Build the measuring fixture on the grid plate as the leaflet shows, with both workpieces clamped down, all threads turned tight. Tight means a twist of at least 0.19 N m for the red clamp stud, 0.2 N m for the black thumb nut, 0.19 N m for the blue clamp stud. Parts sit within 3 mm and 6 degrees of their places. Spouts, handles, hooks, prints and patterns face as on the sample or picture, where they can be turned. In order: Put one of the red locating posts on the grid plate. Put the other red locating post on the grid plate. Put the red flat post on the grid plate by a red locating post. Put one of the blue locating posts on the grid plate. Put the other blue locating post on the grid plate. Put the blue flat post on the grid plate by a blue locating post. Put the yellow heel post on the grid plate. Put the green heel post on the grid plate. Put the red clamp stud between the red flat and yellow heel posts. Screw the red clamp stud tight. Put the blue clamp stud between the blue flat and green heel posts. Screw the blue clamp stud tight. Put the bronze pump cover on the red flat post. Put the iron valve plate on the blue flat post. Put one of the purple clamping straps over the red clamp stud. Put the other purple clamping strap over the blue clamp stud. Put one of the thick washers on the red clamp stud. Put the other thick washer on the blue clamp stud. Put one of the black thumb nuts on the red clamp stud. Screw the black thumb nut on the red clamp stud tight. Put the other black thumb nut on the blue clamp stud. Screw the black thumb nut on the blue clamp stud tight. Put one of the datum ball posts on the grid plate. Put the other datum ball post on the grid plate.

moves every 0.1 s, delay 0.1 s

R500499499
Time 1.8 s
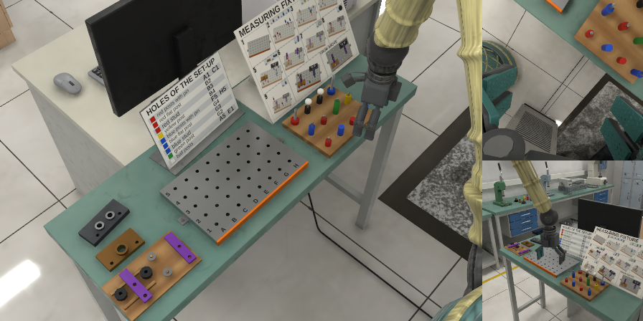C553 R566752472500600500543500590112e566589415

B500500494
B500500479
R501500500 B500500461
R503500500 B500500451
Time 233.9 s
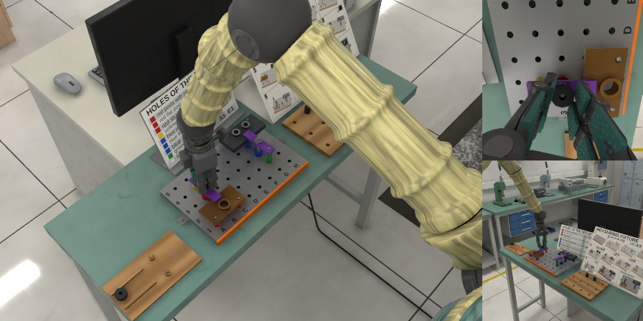C553 R462781449500600500544500410025e500621400

hold
R503502500500499499515
hold
R502502500
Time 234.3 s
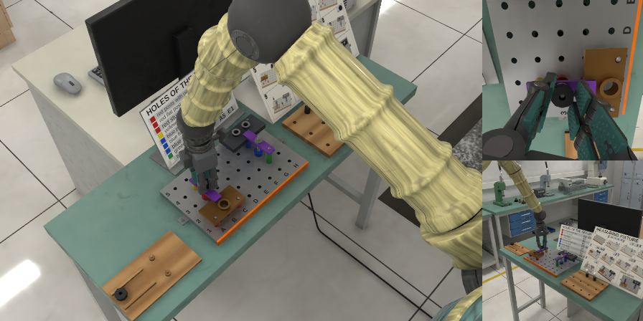C553 R462782449501600500544500410033e499621399

R499500499
R498499498500489500500
R498500498500465501500
R498500498500448501500
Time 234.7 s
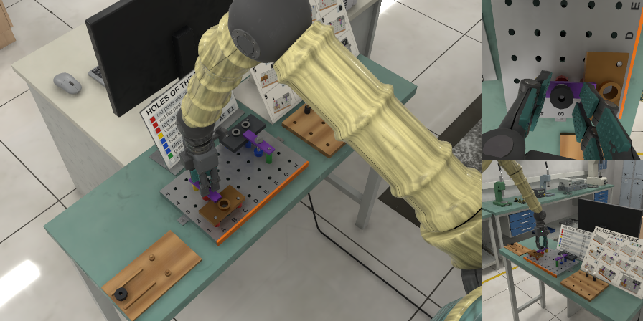C553 R462782449501600500556500417040e500621400

R499500500500442500500
R499500500500442500500e525500529
R499499498500442500500
R500499499500442501500
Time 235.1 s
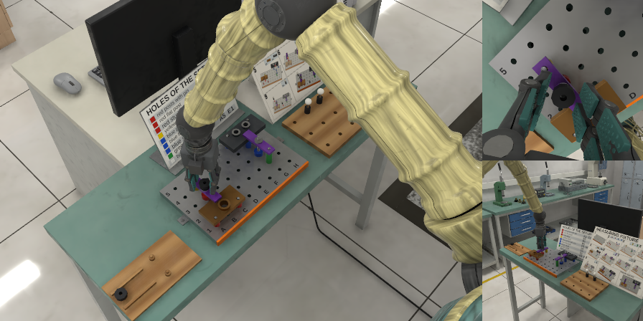C553 R462782449501600501600499491040e509621411

R500500499500442501500
R501500500500442500500
R501500500500443500500
R501500500500442500500e529511530
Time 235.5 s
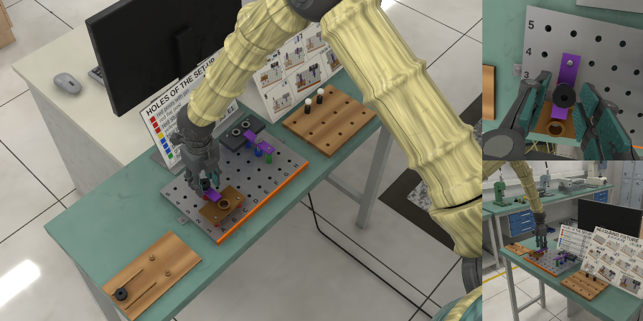C553 R462782449500600501570499571040e520622423

R501500499500442500500
R500500499500442501500
R499500499501443501500e528517527
R500500499501443500500
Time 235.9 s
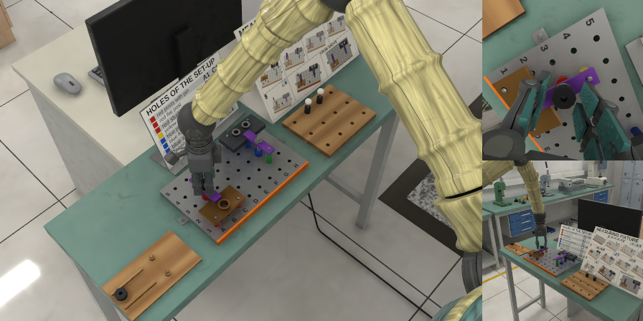C553 R462782449500600500489500599040e532628435

R500499500500442500500
R500499500500443501500
R500500500500444501500
R500501499501445500500e519519516
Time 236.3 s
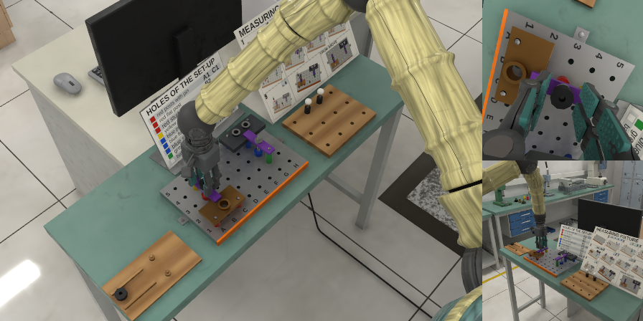C553 R462782449500600500416500555040e544636445

R499500499501446500500
R500500499500449500500
R500500500500456500500
R500500500500464501460e510512508
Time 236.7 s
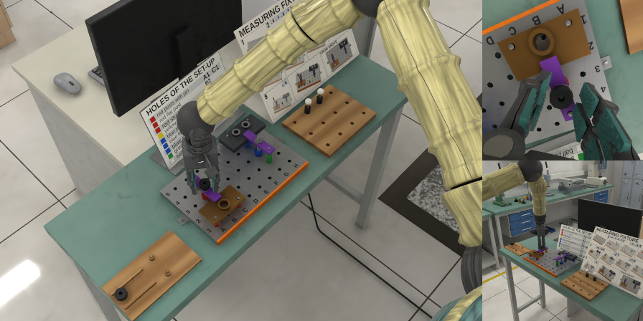C553 R462783449501600500402501478040e551644451

R499499499500480501500
hold
hold
R498499498500505500500
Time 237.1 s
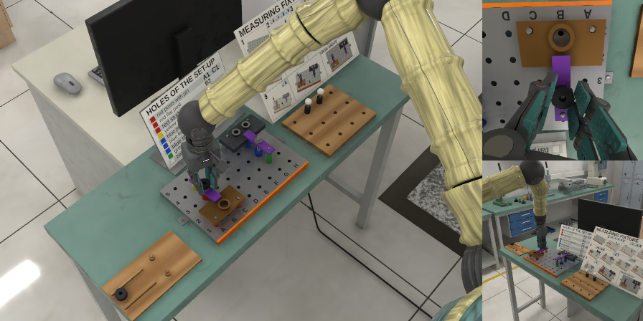C553 R462783449500600500411500454025e553647453

R498499498500524500500e494494496
R498499498500544500500
R498499498500553500500e486484489
R498499497500554500500
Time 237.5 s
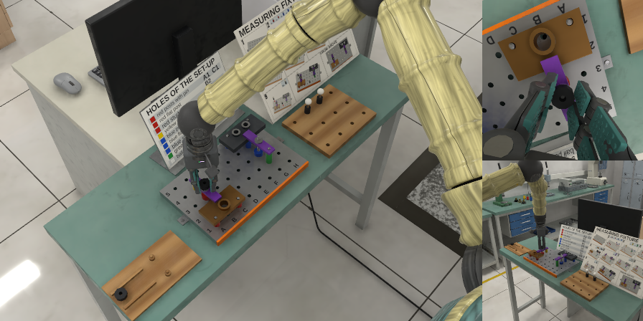C553 R462783449500600500400500497025e551644451

R498499497499555500500
R499499497499555500500e481483484
R499500497499557500500
R499500497499559500500
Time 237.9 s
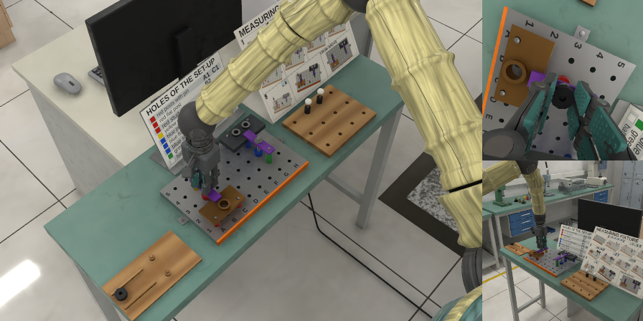C553 R462783449500600501430499571025e543636445

R499500497499559499500e475483478
R499500497499559499500
R499500497499560500500
R499500498499559500500
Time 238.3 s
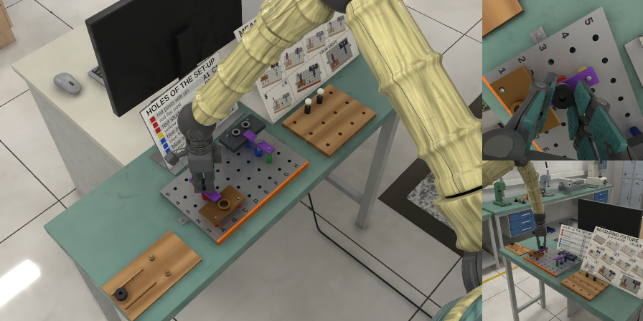C553 R462783449500600501510499599025e532628435

R499500498499559500500e475490475
R499500498499559500500
R499501498499560500500
R499501498499560500500
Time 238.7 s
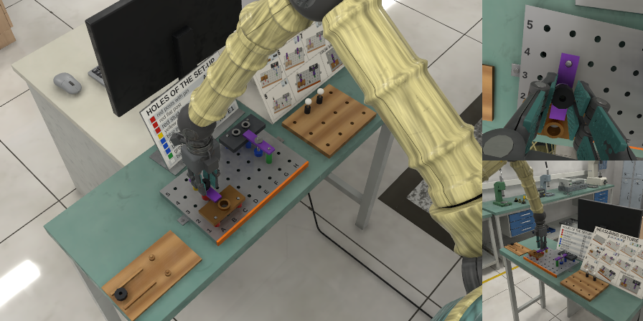C553 R462783449500600501584500555025e521623424

R500501499499560500500e476497475
R500501499500560500500
R499501498500560499500e476500474
R500501499500560499500
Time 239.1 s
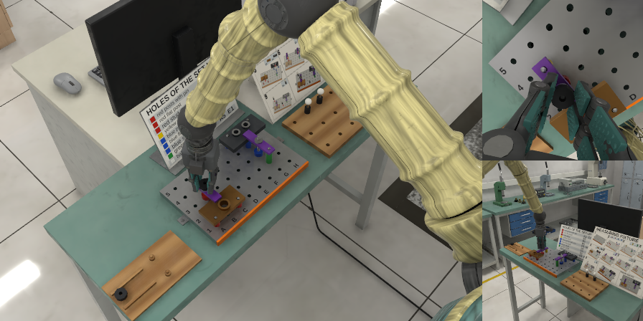C553 R462783449500600501595500469025e510621412

R500501499500554500500
R501501499500545500500
R500501499500530500500
R500501499499514499500
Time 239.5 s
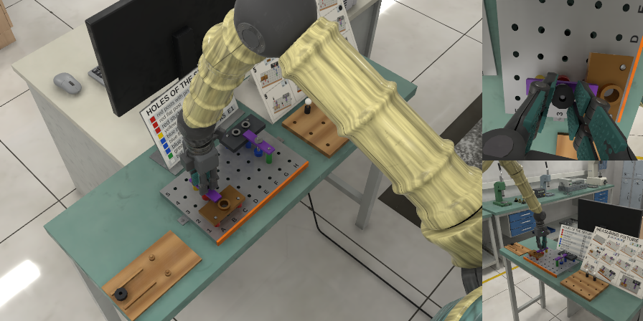C553 R462783449500600501551501414025e501621402

hold
R501501499500501500500
hold
R500501499499501500515
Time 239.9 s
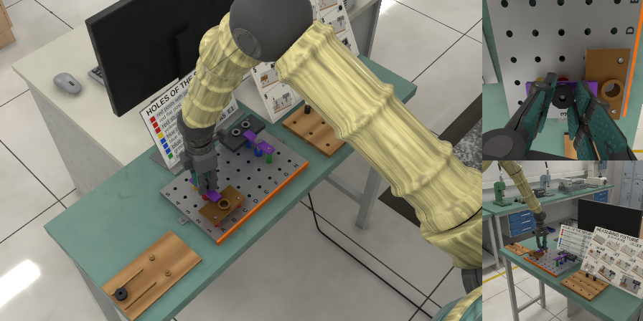C553 R462783449500600501546501411025e500622400

hold
R500501499500501500500
hold
R500499500
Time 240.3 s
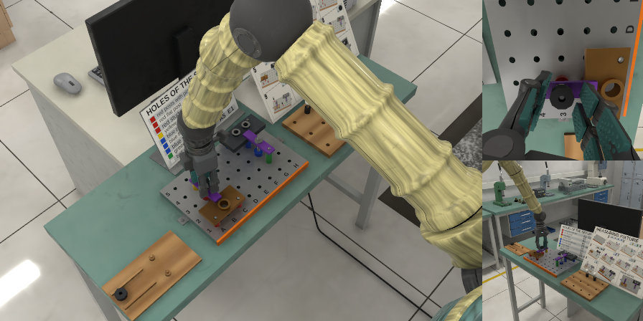C553 R462783448500600500545500411040e500622401

R500499500500485500500
R500499500500461500500
R500500500500446500500
R500500500500442500500
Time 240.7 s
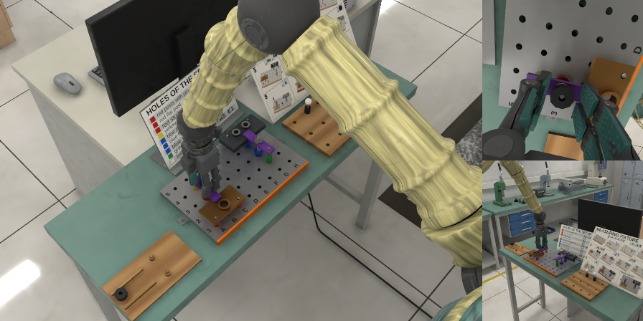C553 R462783449500600500576500434040e503621404

R499499499500443500500e524500527
R499498499500442500500
R500499499500441501500
R500500499500442501500
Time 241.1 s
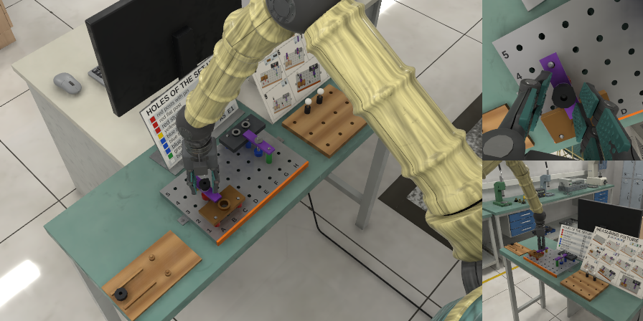C553 R462783448501600500599499517040e513622416

R501500500500442500500
R501499500500442500500e528509529
R500499499500442501500
R500499499500443501500
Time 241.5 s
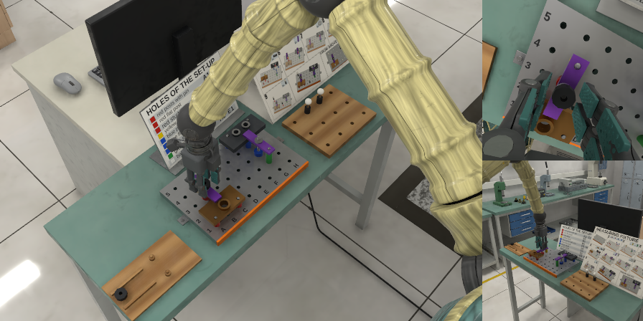C553 R462783449500600500548500588040e524625428

R499500499501443500500e527516527
R499500499501442500500
R500500500500442501500
R501499500500442501500
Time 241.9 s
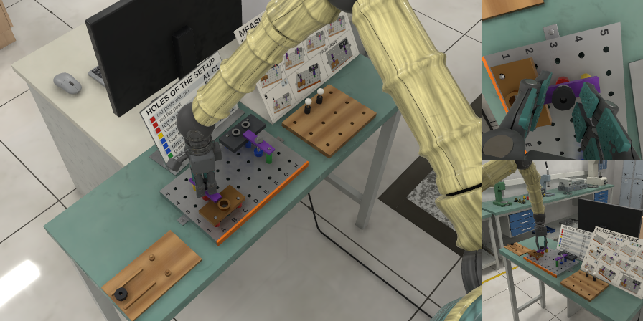C553 R462783448500600501463500593040e536631439

R501499499501443500500
R499500499501444500500e521520518
R499500499500446500500
R500500500500447500500
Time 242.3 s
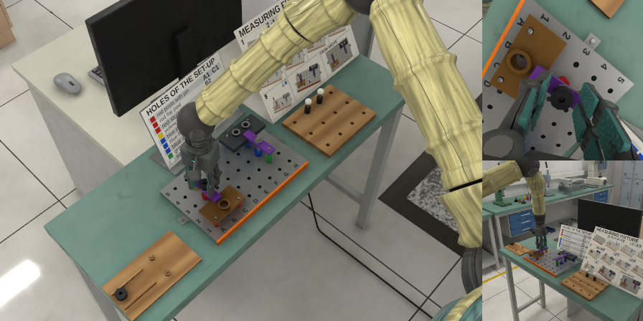C553 R462783448500600501405500532040e546639448

R499500499500450501500
R500499499500456501500e513514510
R500499500500467500460
R500500499500483500500
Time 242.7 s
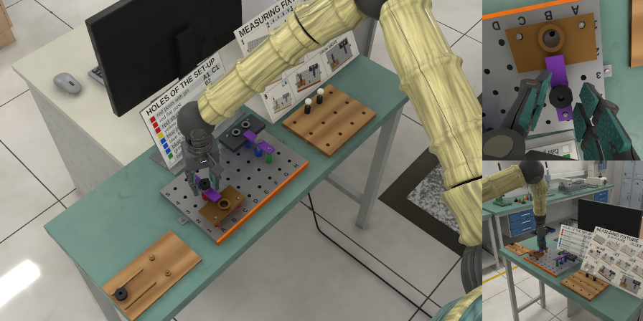C553 R462783449500600500407500463040e553646453

hold
hold
R498500498500509500500
R498500498500530500500e493493495
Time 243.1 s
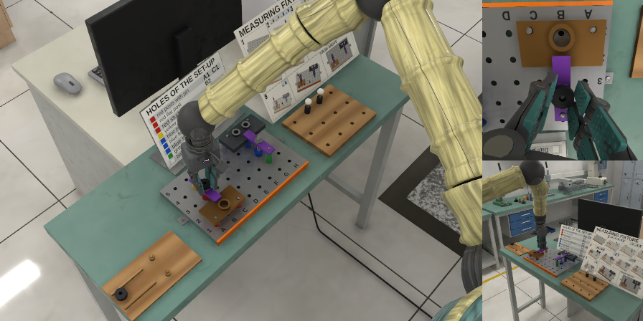C553 R462783449500600500410500455025e553647454

R498500498500547500500
R499500498499553500500
R499500498499553500500e487485489
R499500497500555500500
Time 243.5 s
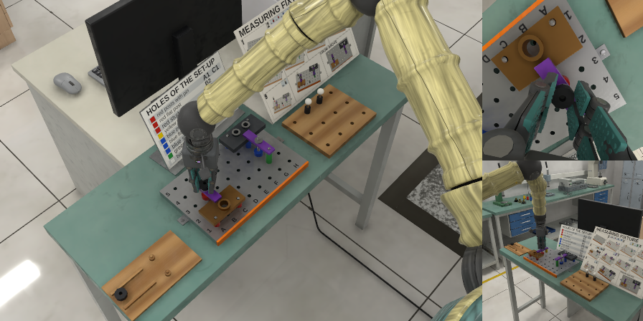C553 R462783449500600500402500521025e549642450

R499500497500556500500e481483484
R499500497499557500500
R499500497499559500500
R499500497499560500500
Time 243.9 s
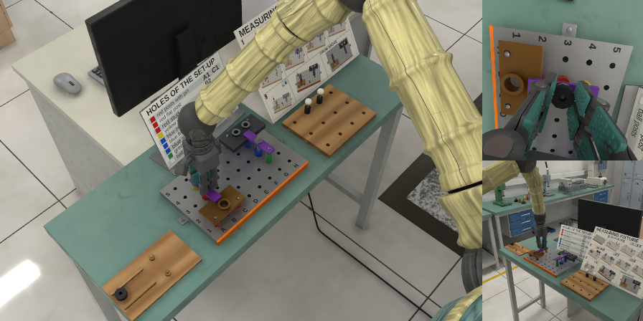C553 R462783449500600501450499587025e542635444

R499500497499559499500e473484476
R499500497499560499500
R499501497499560500500
R499501498499560500500e474489474
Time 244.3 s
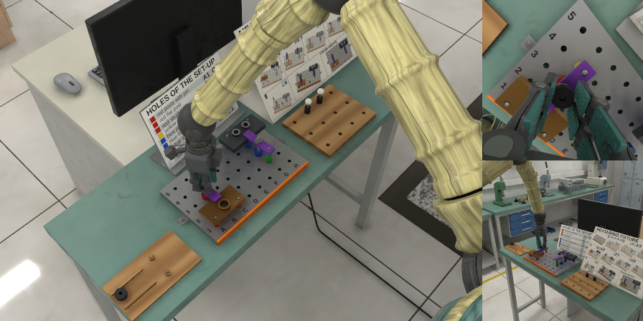C553 R462783449500600501536499593025e530627433

R499501498499560500500
R500501498499560500500
R499501498499560499500e474494474
R499501498500560499500
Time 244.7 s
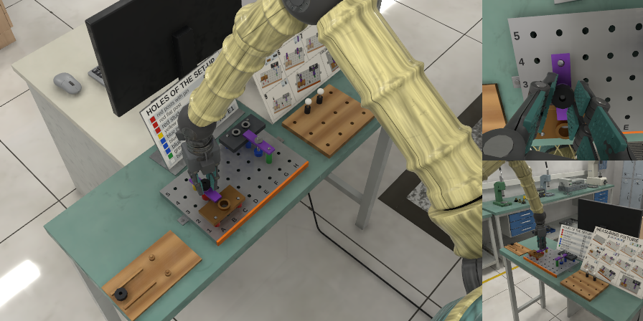C553 R462783449500600500595500531025e518622421

R500501499500560500500
R500501499500560499500e477500474
R501501499500559499500
R501501499500552499500
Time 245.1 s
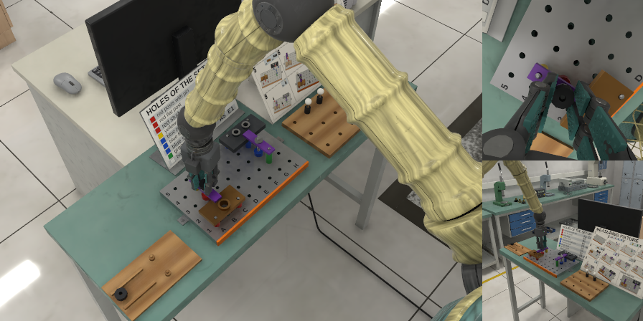C553 R462783449500600500584500445025e508621410

R500501499500543499500
R500501499500527499500
hold
R501501499
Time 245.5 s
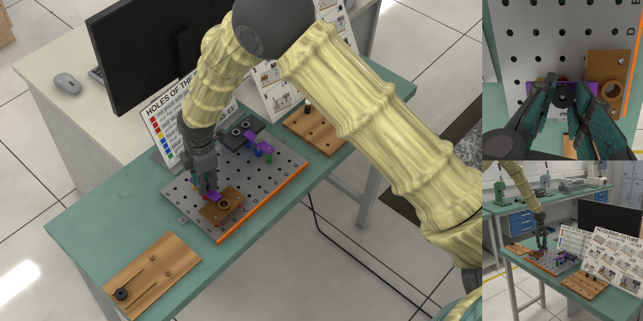C553 R462783449500600501546500411025e501622402

hold
R500501499500501500515
R501501499
hold
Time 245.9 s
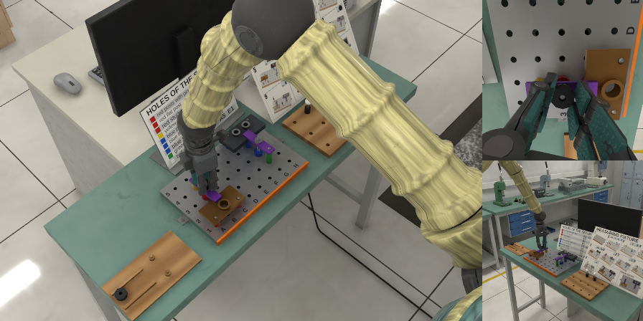C553 R462783448500600501546501411031e501622401

hold
R500500500500500500500
R500500500500481500500
R500499500500457500500
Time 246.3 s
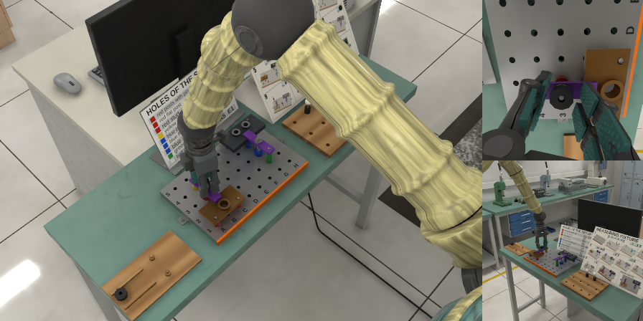C553 R462783448500600501549500413040e500622402

R500499500500445500500
R499500499500443500500
R498499499500442500500e524501528
R499498499500441500500
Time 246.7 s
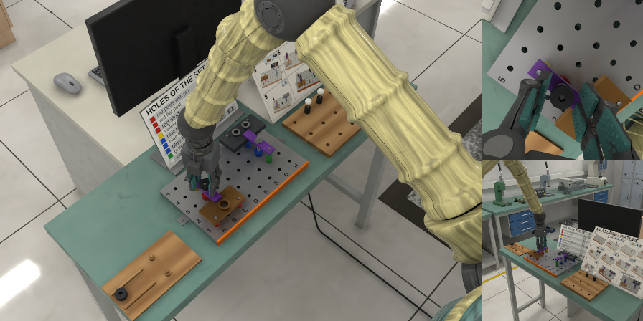C553 R462783448500600500597500478040e508621411

R500499499500442500500
R500500499500443500500
R501500500500443500500e529508529
R501499500500442501500
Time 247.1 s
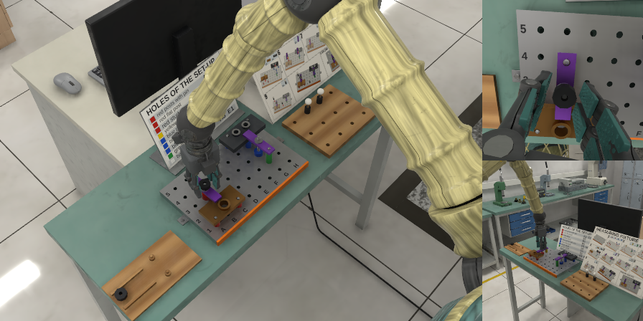C553 R462783448501600501579499561040e519623423

R501499500500442501500
R499499499500443500500
R500500499501442500500
R500500499501442501500e528518526
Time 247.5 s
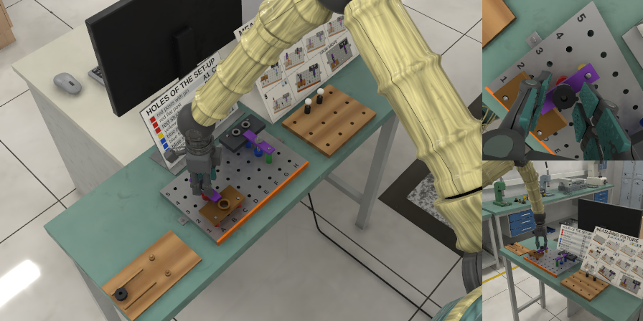C553 R462783448500600500502500600040e531628435

R500499499500444500500
R501499500500444500500
R500500500500445500500
R499500499500445500500e521520518
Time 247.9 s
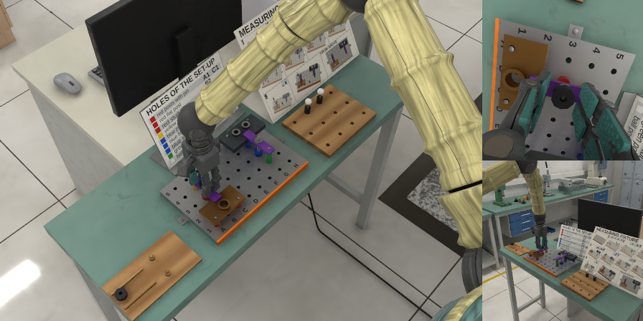C553 R463783449500600500425500566040e543636445

R498500499500446501500
R500500499500447501500
R501500500501450501500e514515511
R500499500501457500500
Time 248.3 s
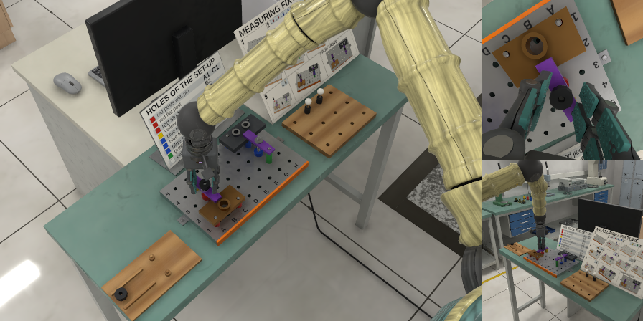C553 R462783448500600500400500490040e550644451

R500499499500469500460
R499500498500484500500
R500500499
hold
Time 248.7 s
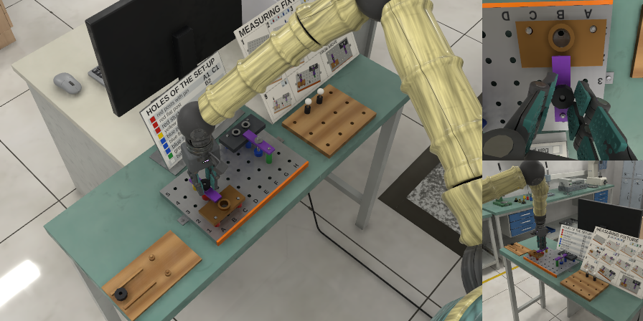C553 R462783449500600500411501454025e553647454

R498500498
hold
R498500498499511501500e500500500
R499500498499531500500
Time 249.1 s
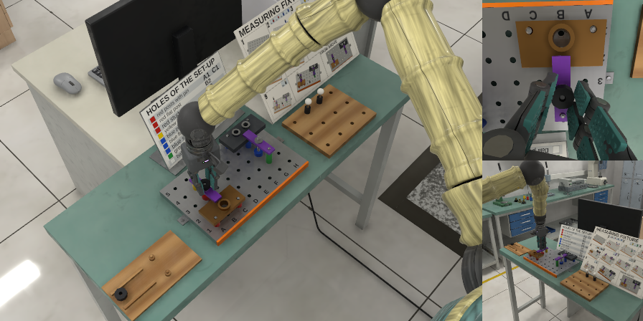C553 R462783449500600500410501456025e553647454

R499500498499547500500e489489492
R498500498500553500500e488487491
R499500498500554500500
R499500498499555500500
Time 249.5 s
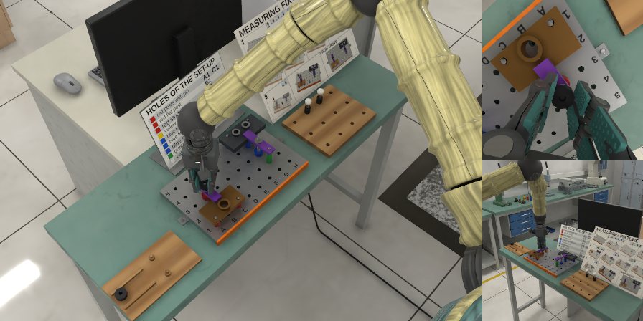C553 R462783449500600501403500523025e550643451

R499500497499556500500e481482484
R499500497500557500500
R499500497499559499500
R499500497499560499500e476483478
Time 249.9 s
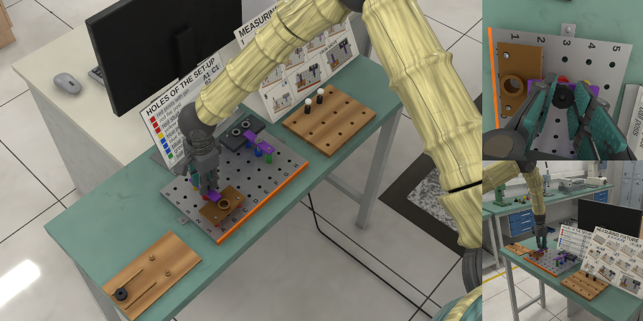C553 R462783449500600501452499588025e541635444

R500500497499560499500
R500500497499558500500
R500501497499559499500
R499501497499559499500e473489474
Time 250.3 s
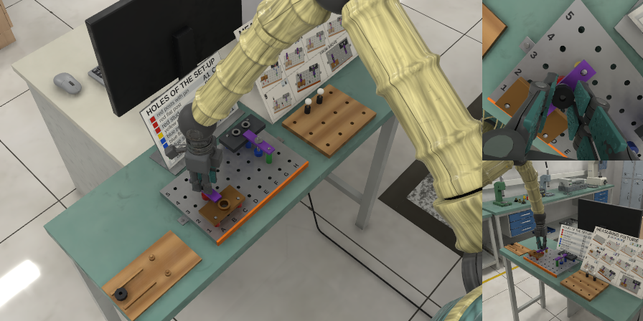C553 R462783449500600501538499593025e530627433

R500501498499560499500
R500501498499559500500
R500501498500560499500
R500501498500560499500e474496473
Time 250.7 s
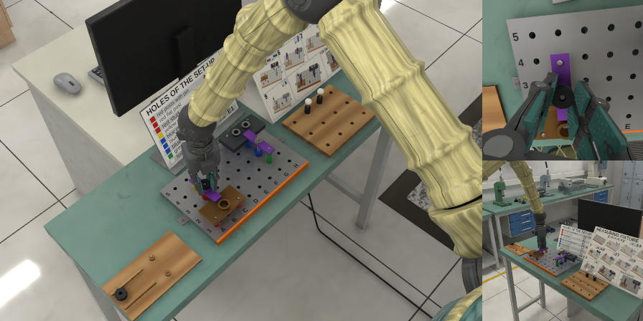C553 R462783449500600500596500529025e519623422

R500501498500559499500
R501501499499559499500
R500501498500559499500
R501501499500552499500
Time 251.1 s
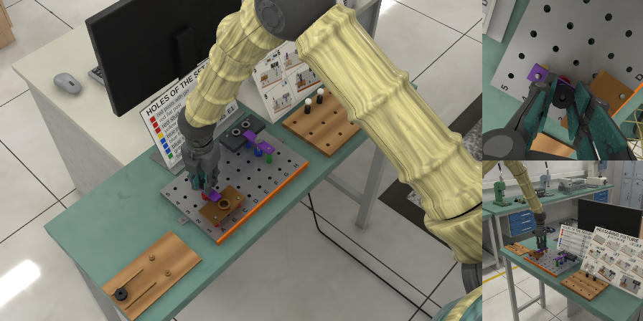C553 R462783449500600500583500444025e509621411

R501501499500542499500
R501501499500525499500
hold
hold
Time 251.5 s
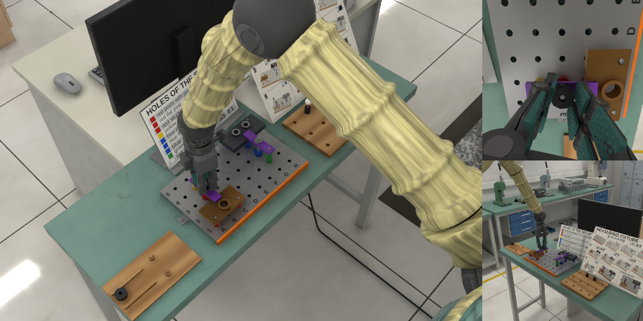C553 R462783449500600501546501411025e501622402

R501501499500501500515
hold
hold
hold
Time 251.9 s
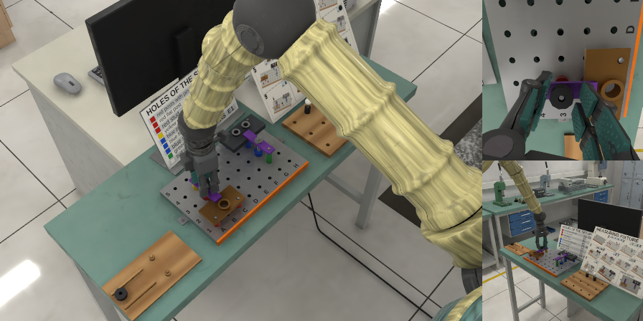C553 R462783448500600501545501411040e501622402

R500500500500498499500
R500500500500478499500e510499513
R500499500500455500500
R500499500500444501500
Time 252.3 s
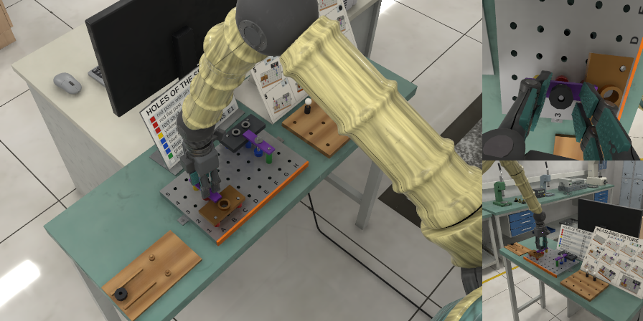C553 R462783448501600501565500424040e502622404

R499500499500442500500
R498499498500442500500
R499499499500443500500
R500499500500443500500
